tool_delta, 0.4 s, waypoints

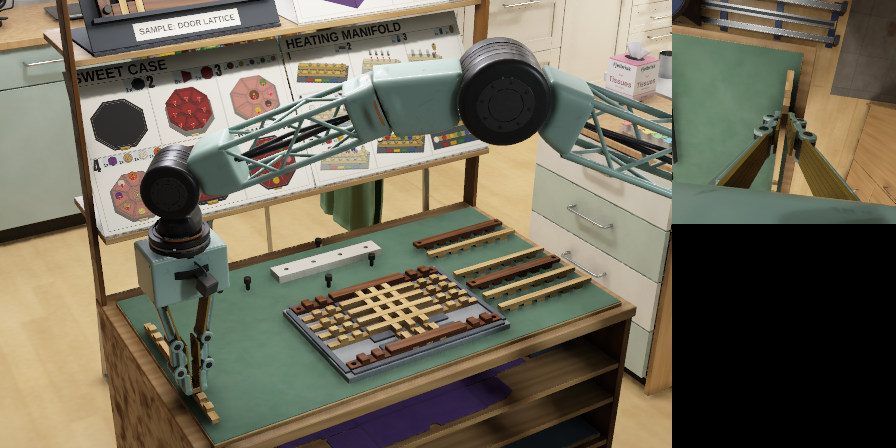R -232 902 1249, 0 100 0, -87 0 -49, 11. Base. Camera 950, 0 45 89, 100 0 0

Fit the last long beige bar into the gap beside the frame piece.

R506439458500500476489 B500500500
